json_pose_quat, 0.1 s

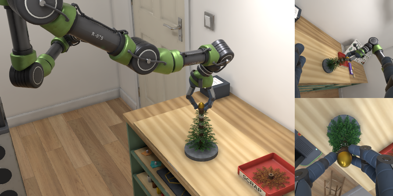R 651 -108 230, 0 0 -100, 82 -58 0, 20, tips 0 -20 146, 12 16 147, -12 18 147. L 448 288 427, 81 -54 -22, -19 -61 77, 126, tips 0 75 145, 12 -74 147, -12 -74 147. Base. Camera -57 -1266 1005, 34 81 -48, 91 -41 -6
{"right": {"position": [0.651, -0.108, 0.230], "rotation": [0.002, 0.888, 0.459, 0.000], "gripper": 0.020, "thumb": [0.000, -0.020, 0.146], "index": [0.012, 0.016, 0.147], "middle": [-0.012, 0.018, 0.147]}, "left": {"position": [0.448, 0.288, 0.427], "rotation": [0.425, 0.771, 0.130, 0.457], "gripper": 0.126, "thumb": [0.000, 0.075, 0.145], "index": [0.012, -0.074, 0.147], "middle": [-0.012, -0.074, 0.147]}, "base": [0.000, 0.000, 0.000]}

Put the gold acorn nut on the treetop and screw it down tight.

{"right": {"position": [0.650, -0.108, 0.230], "rotation": [0.002, 0.896, 0.444, 0.000], "gripper": 0.004, "thumb": [0.000, -0.015, 0.144], "index": [0.012, 0.014, 0.146], "middle": [-0.012, 0.015, 0.146]}}
